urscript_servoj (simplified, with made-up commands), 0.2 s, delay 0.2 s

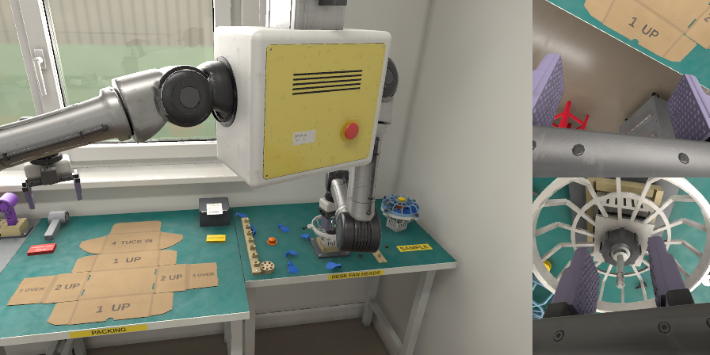R joints -19 -12 29 117 -1 -95 151, 227 -340 863, 0 0 -100, 4 100 0, 46. L joints -8 79 -6 117 74 -83 27, 360 480 1100, 0 0 -100, 0 -100 0, 94. Torso joints 543. Base. Camera -605 426 1540, 79 -46 -41, -49 -87 3
right: servoj([-0.3268, -0.2058, 0.5028, 2.0336, -0.0168, -1.6512, 2.6382])
right: rq_move(131)
left: servoj([-0.1396, 1.3738, -0.0977, 2.0353, 1.2870, -1.4488, 0.4779])
left: rq_move(0)
set_torso([0.543])
set_base([0.000, 0.000, 0.0000])

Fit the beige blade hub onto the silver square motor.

right: servoj([-0.3436, -0.1767, 0.4572, 2.1752, -0.0024, -1.7899, 2.5772])
right: rq_move(88)
